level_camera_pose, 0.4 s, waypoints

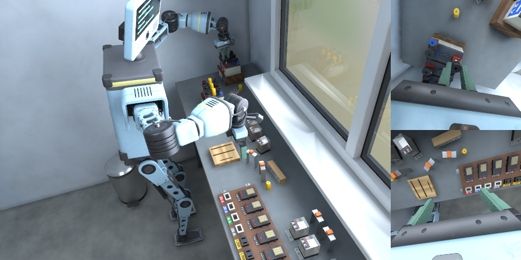R 40 863 871, 0 100 1, 23 1 -97, 110. L 49 924 1734, 0 100 0, -94 0 -34, 22. Base. Camera 1113, -10 65 75, 99 15 0
R510716468500600501523501403110 L512731684500600500406500466022 B500500500

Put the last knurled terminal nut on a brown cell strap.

L512735683500600500421500438000
